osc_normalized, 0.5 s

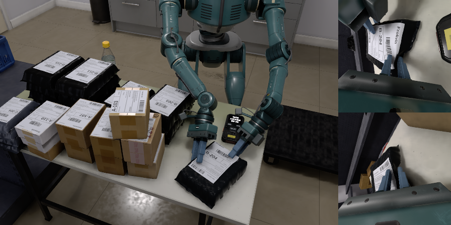R 750 -86 44, 78 -14 -61, -57 -58 -59, 19. L 718 43 39, 47 -57 -67, -47 48 -74, 17. Camera 1445 -126 820, -77 -6 -64, -8 100 0

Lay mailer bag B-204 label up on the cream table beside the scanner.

[-0.077, -0.067, 0.147, -0.006, 0.004, 0.002, -0.49, -0.085, 0.093, 0.134, 0.003, -0.007, -0.008, -0.44]
